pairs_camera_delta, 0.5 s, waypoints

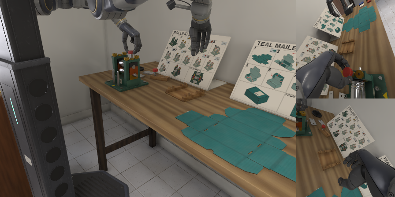R 183 -190 827, 0 91 41, 27 -39 88, 44, tips 15 17 124, 22 76 126, 4 76 126, -13 76 121, -27 78 109. L -86 -244 1065, -1 91 41, -93 -16 33, 24, tips 16 -27 124, 24 -66 125, 6 -66 125, -10 -43 56, -22 -42 51. Base. Camera 411, 0 -91 -41

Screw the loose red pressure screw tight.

R: thumb thumb_x=+0 thumb_y=+0 thumb_z=+0 index index_x=+0 index_y=+1 index_z=+0 middle middle_x=+0 middle_y=+0 middle_z=+0 little little_x=+0 little_y=+0 little_z=+0 | L: position x=+0 y=+0 z=-1 rotation rx=-0.1 ry=+40.1 rz=+17.5 grip=-17 thumb thumb_x=-3 thumb_y=-13 thumb_z=-4 index index_x=-1 index_y=+8 index_z=-2 middle middle_x=+0 middle_y=+6 middle_z=-2 ring ring_x=+0 ring_y=+0 ring_z=+0 little little_x=+0 little_y=+0 little_z=+0
